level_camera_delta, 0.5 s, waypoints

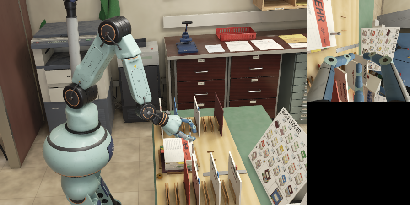R 121 844 1393, 77 62 16, 61 -64 -48, 25, tips 0 -20 146, 18 10 147, -18 11 147. Base. Camera 1058, -2 44 90, 100 5 0

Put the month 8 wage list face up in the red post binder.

R593476422472545541501t500500500i500500500m500500500 B500500500
